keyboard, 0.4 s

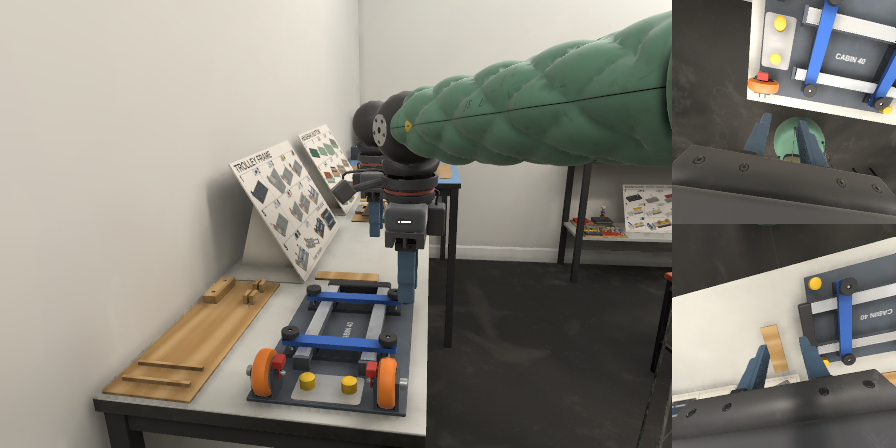R 74 283 911, 0 100 1, -19 1 -98, 42. L 88 262 569, 0 100 0, 24 0 97, 36. Base. Camera 1218, -1 29 96, 100 3 0

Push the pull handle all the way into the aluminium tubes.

esc
